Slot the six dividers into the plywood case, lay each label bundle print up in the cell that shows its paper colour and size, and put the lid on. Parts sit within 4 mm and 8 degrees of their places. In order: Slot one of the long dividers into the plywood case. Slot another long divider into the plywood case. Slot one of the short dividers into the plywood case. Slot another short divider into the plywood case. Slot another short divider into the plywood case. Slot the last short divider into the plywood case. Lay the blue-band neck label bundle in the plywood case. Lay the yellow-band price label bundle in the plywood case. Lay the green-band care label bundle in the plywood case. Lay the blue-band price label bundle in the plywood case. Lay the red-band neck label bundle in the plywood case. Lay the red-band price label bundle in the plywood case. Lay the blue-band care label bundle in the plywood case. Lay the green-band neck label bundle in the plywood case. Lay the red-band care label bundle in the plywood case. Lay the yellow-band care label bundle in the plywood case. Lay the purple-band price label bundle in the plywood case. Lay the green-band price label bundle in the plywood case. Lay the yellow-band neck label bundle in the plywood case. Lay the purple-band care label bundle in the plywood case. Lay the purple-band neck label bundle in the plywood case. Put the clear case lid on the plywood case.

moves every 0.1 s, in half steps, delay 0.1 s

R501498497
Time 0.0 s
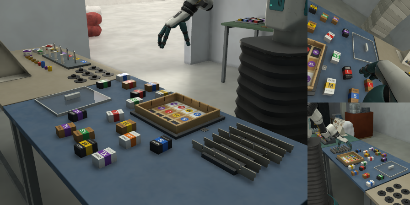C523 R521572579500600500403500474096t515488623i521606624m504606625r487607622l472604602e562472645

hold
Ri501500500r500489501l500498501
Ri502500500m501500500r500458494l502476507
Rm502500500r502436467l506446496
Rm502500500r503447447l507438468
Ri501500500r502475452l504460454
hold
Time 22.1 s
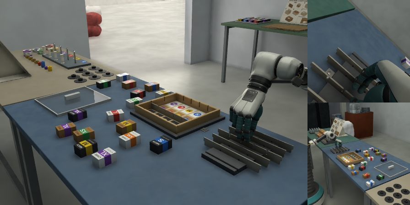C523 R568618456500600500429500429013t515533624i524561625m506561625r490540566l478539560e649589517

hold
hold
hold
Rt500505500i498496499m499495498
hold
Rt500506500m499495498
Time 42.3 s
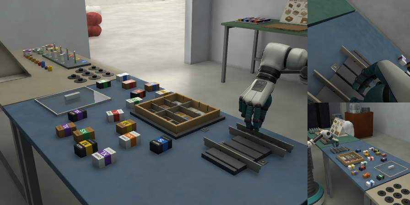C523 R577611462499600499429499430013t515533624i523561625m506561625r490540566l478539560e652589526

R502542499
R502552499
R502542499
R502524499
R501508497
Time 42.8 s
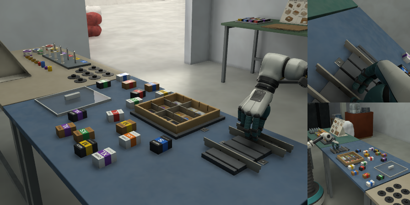C523 R577620462500600500429499430013t515533624i523561625m506561625r490540566l478539560e656590526

hold
hold
hold
Rt500504500i498496499m499495498
hold
Rt500505500m499495498
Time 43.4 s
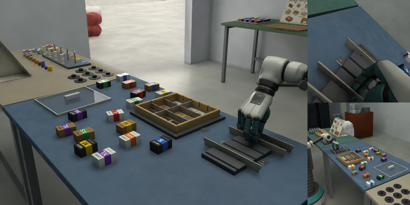C523 R576621462499600499429499430007t515535624i522558624m505558624r490540566l478539560e656590525

Rt501506499i499496499m499496498
Rt501507499i500496499m499496499
Rt501507499i500496499m499496499
Rt501507498i500496499m500496499
Rt501510497m500496498
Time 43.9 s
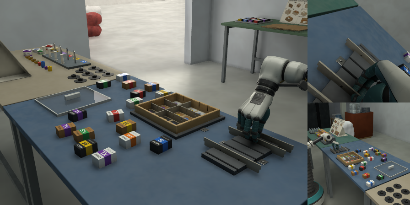C523 R577621462499600499429499430000t516540624i522555624m504554623r490540566l478539560e656590525

Rt501512496i499495498m500495497
Rt501512495
Rt501512495
Ri499495498m501495497
hold
R500478500
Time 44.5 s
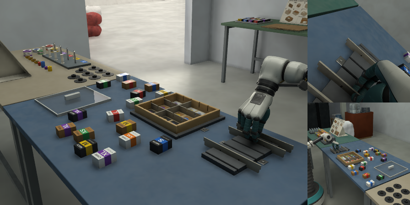C523 R577621462499600499429499430000t515541624i521555624m504553622r490540566l478539560e656590525

R497444503500502500500
R487426511501510502500
R474438523503526501500
R463460533503538501500
R456478540503542501500
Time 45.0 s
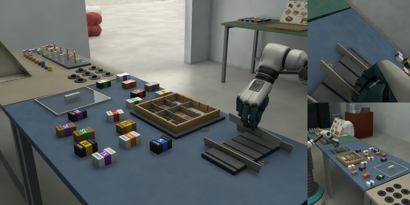C523 R573609466499600500421499438000t516541623i520555624m504553622r490540566l478539560e650588528

R453490546503542501500
R451496546503542501500
R453496546503542501500
R452496544503540501500
R451496545503542501500
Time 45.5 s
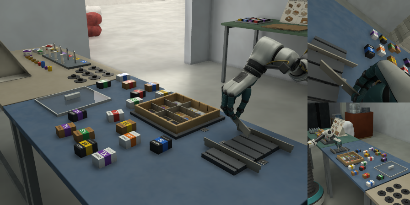C523 R561607477499600502405499470000t516541623i520555624m504553622r490540566l478539560e643585531

R451498546503542501500
R451498546503542501500
R451496546504542500500
R451496546504542500500
R452496544503540501500
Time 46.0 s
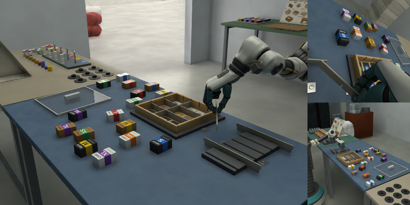C523 R549608488500600504400500503000t516541623i520555624m504553622r490540566l478539560e637582530

R451496546503542501500
R451496546504542500500
R451496546504542500500
R451496546504542500500
R451496546502542499500
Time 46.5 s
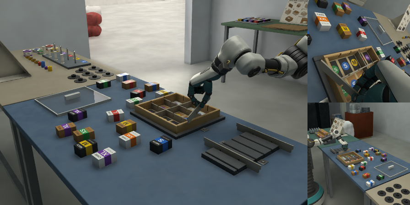C523 R536608501502600506409499541000t516541623i520555624m504553622r490540566l478539560e626577524

R451496546502542499500
R453498546502540499500
R457504544503534501500
R466504534503524501500
hold
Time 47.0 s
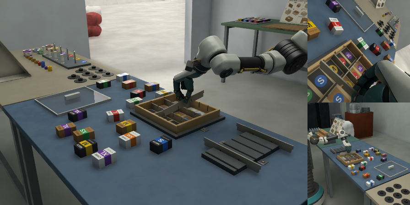C523 R524609513505600506427500568000t516541623i520555624m504553622r490540566l478539560e616570517

hold
hold
R504496500
R503496501500502500500
R503502501498498501500
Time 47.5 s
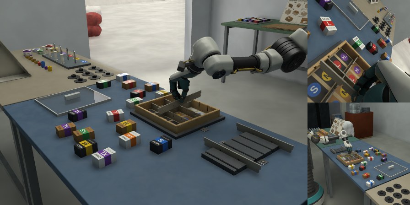C523 R522609514505600507429499570000t516541623i520555624m504553622r490540566l478539560e615569516

R504508500495490504500
R507514502495488504500
R504512500
R502512499498498501500
R503512497
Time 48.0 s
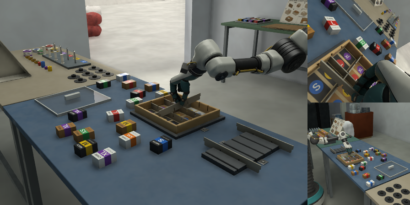C523 R523612514503600504425500567000t516541623i520555624m504553622r490540566l478539560e617571519

R504514499
R503518501
R503516501498500501500
R502510499497500503500
R501502497498500505500
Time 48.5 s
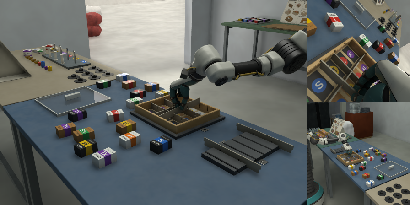C523 R523617514503600503425500567000t516541623i520555624m504553622r490540566l478539560e618572519

R501500497498500505500
R504500499496500506500
R504502500494500507500
R503504501494500507500
R503506501
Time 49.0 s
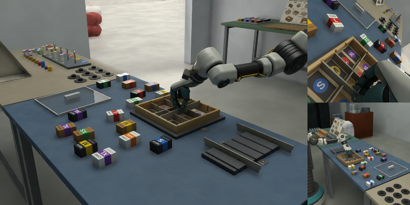C523 R523618514499600500425499567000t516541623i520555624m504553621r490540566l478539560e620573521

R504508500497500503500
R504510500
R504508500
hold
hold
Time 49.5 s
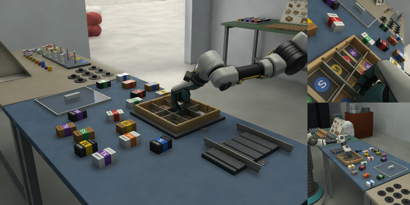C523 R523621514496600498425499567000t516541623i520555624m504553621r490540566l478539560e621574523

hold
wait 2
R503496501
hold
hold
R503494501t501510496i500495498m500496498
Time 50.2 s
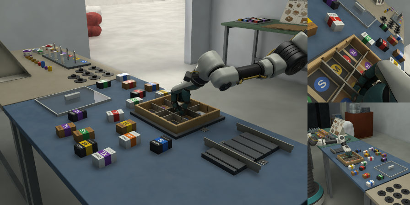C523 R523621514497600498425499567000t516541623i520555624m504553621r490540566l478539560e621574523

R502492499t500504498i500498499m500498499
R502488499t500499500i500501500m500501500
R504482499t500497500i500503500m500503500
R507460497500496500500t500498500
R514438492500492500500
R529440480500480500500
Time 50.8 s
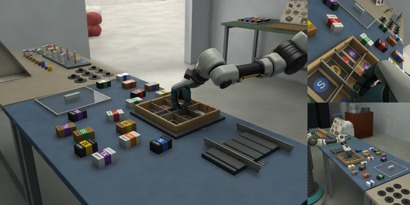C523 R523616514497600498424499565004t516538623i520558624m504556621r490540566l478539560e621573526

R544458470502468499500t500496501i501500501m501501502
R554476462502462499500i502501501m501503503
R557486459500460500500t500496501i503502501m501504503
R559494458499460498500m501503502
R559496458499460498500t500498500m501502501
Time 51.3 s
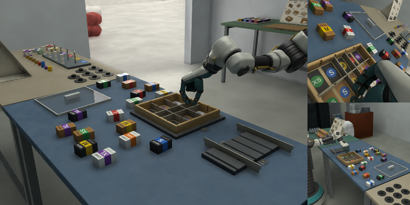C523 R534608506497600498409498542010t515534624i523560625m505559625r490540566l478539560e629576537

R558496456501460497500
R558498456502460499500m500501500
R558498456500460500500m500501500
R557498459500460500500
R557496459499460498500
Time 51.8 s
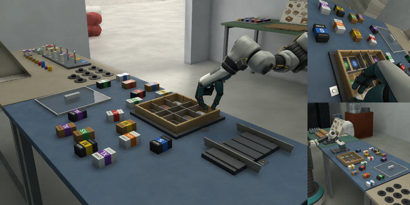C523 R549608495498600498400498508013t515533624i523561625m506561625r490540566l478539560e638578543

R558498456499460498500
R558498456502460499500
R558498456502460499500
R556496457500460500500
R556498457500460500500
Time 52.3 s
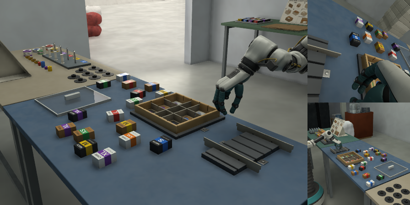C523 R563608485499600499403499474013t515533624i523561625m506561625r490540566l478539560e645581545

R556498457500460500500
R558500456500460500500
R558500456500460500500
R556500457502462499500
R555506458502464499500
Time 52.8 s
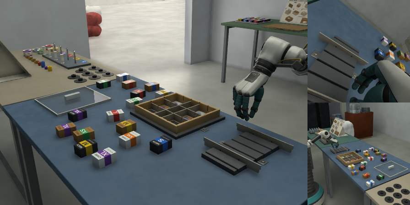C523 R577609475499600499418498443013t515533624i523561625m506561625r490540566l478539560e653585541

R548512463500470500500
R529510476499482498500
R514504491
hold
R500498500
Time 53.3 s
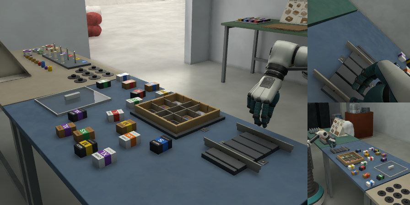C523 R585611469499600499429499429013t515533624i523561625m506561625r490540566l478539560e658588537

hold
R501510497
R501532497
R501548497
R499548498
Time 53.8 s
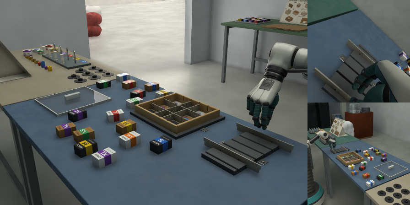C523 R584615469500600499429499430013t515533624i523561625m506561625r490540566l478539560e660588536

R501534497
hold
R502502499
hold
hold
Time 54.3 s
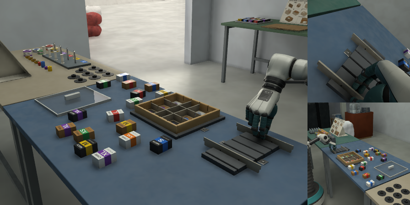C523 R585621469500600499429499430013t515533624i523561625m506561625r490540566l478539560e662589535

hold
hold
R499498496
hold
hold
R501496497
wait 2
Rt500504500i499498500m499497500
Rt500506500i498496499m499495498
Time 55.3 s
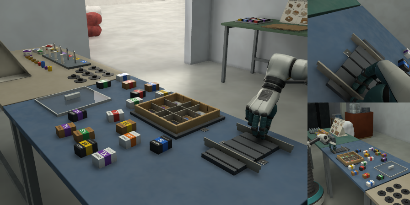C523 R584621469500600499429499430013t515533624i523561625m506561625r490540566l478539560e662589535

Rm499495498
Rt501507499i499495499m499495498
Rt501508498i499496499m499495498
Ri499496499m499495498
Rt501511496i499495498m500495497
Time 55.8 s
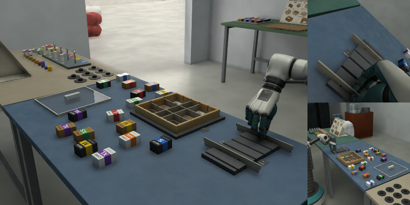C523 R584621469500600499429499430000t516540624i521556624m504554623r490540566l478539560e662589535

Rt501511496
Rt501512496i500495498m501495497
Rt501512495
hold
hold
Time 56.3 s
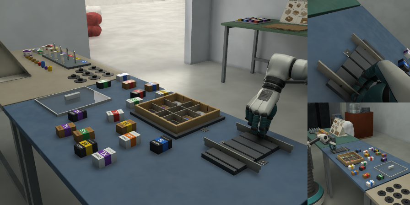C523 R584621469500600499429499430000t516541624i521555624m505553622r490540566l478539560e662589535

R498464501501502502500
R493432503501506502500
R480426510501518502500
R468450518502532499500
R459472526503540501500
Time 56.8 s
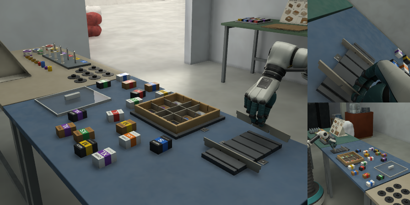C523 R581609471499600500421499438000t516541623i521555624m505553622r490540566l478539560e656587537

R453482529503542501500
R452492531503542501500
R450496532503542501500
R450498532503542501500
R450496532504542500500
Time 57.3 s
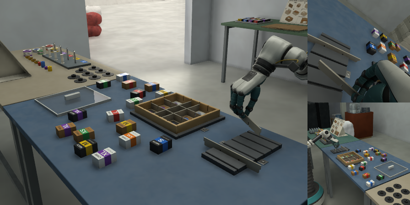C523 R568608479499600502405499470000t516541623i521555624m505553622r490540566l478539560e650586535

R450496532505542502500
R450496532503542503500
R452498531503542501500
R450496532503542501500
R450496532504542500500
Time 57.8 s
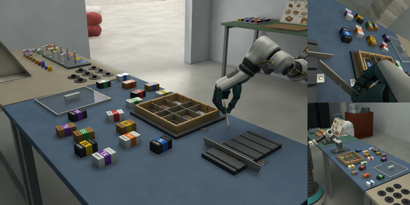C523 R557608487499600504400499503000t516541623i521555624m505553622r490540566l478539560e644585532

R452496531504542500500
R452496531502542499500
R450496532503542501500
R450496532503542501500
R450496532504542500500
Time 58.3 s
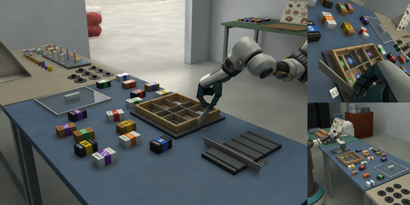C523 R544607495502600506408499538000t516541623i521555624m505553622r490540566l478539560e634582525

R452498531504540499500
R452498531502540499500
R451500534502538499500
R456502530502532499500
R473502519503520501500
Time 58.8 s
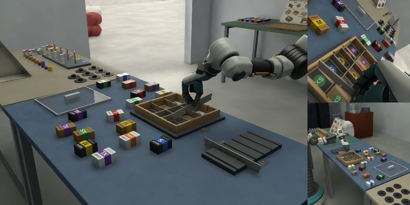C523 R531608504506600506427500569000t516541623i521556624m505553622r490540566l478539560e620574514

hold
hold
R504496500
hold
R504500500498498501500
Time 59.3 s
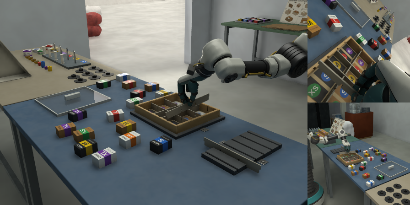C523 R529609505505600507430499571000t516541623i521556624m505553622r490540566l478539560e619573513

R507508502497492503500
R510514503498492505500
R507514502
R504512499
R503514497
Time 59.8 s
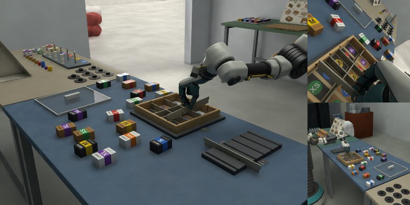C523 R530612506503600506427498568000t516541623i521556624m505553622r490540566l478539560e622575515

R504514499
R504518500
R503516501498498501500
R500510500497498503500
R500502500497500503500
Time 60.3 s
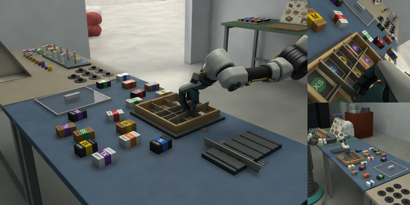C523 R530617506502600505427498568000t516541623i521556624m505553622r490540566l478539560e623576515

R501500497496502506500
R504500499496502506500
R504502500496500506500
R503504501496498506500
R504508500496500506500
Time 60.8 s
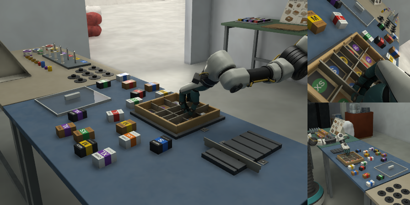C523 R530618505498600502427497568000t516541623i521556624m505553622r490540566l478539560e625577518

R504508500
R504508500499500503500
R502506499
hold
hold
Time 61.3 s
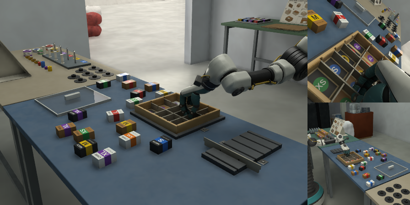C523 R530621505496600500427497568000t516541623i521556624m505553622r490540566l478539560e626578518

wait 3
R504496500
hold
hold
R503496501
hold
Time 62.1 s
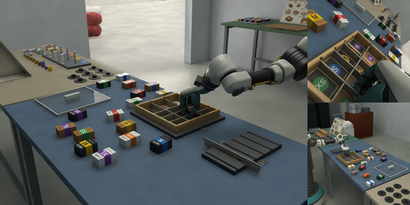C523 R530621506496600500427497568000t516541623i521556624m505553622r490540566l478539560e626578519

hold
R503494501t500506498i500497499m500498499
R503490501t499500500i500499500m500499500
R502488499t500498500i500502500m500502500
R504482499t500498500i500503500m500503500
R506462493500496500500
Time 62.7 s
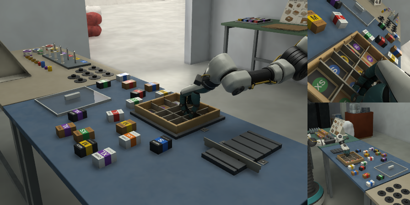C523 R530620506496600500427497568001t516539624i521557624m505554622r490540566l478539560e626578519

R508440486500490500500t500499500
R513442472499478498500t500496500i501500500m500501501
R517456459499468498500t499495500i501501501m501503502
R522476451499462498500i502502501
R522486447500460500500t499497501m501503502
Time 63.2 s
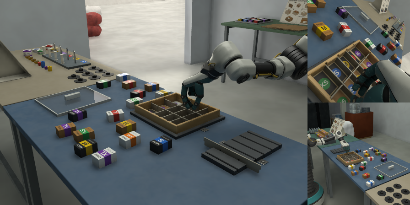C523 R532609500496600499417497555009t516535624i522559625m505558624r490540566l478539560e627578521

R524492444500458500500m501502501
R525496441500458500500
R523496442500460500500
R523496442500460500500m500501500
R524496444500460500500
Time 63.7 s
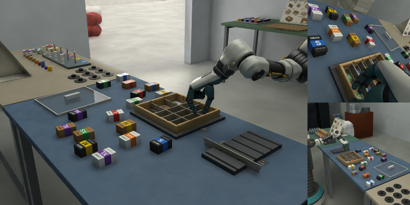C523 R538608486497600499403497523013t515533625i524561625m506560625r490540566l478539560e632581519

R524498444501460497500
R524498444501460497500
R523496442500460500500
R523496442500460500500
R524496444500460500500
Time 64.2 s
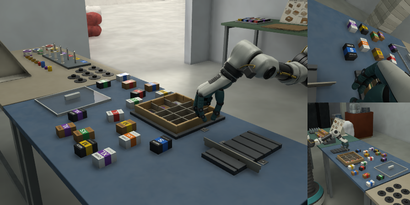C523 R542608473498600499400498492013t515533625i524561625m506561625r490540566l478539560e634583515

R524496444500460500500
R524496444500460500500
R523496442500460500500
R524498444500460500500
R524498444500460500500
